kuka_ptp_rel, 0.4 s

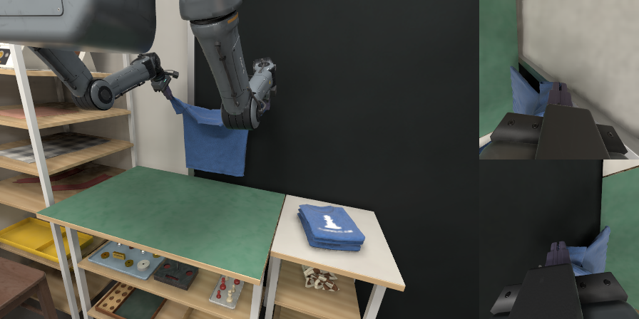R joints 31 6 -1 84 -17 -73 109, 717 -254 453, 67 0 -74, -74 0 -67, 3. L joints 31 -5 3 84 14 -73 73, 717 252 451, 66 0 -75, 75 0 66, 3. Torso joints 695. Base. Camera -373 -460 571, 91 26 -33, 30 -95 7

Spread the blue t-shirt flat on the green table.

R: PTP_REL {A1 -1.74, A2 0.00, A3 0.09, A4 1.80, A5 0.03, A6 -0.16, A7 0.04}
R: GRIP(0.7)
L: PTP_REL {A1 -1.84, A2 -0.09, A3 -0.19, A4 1.94, A5 0.20, A6 -0.19, A7 -0.16}
L: GRIP(0.0)
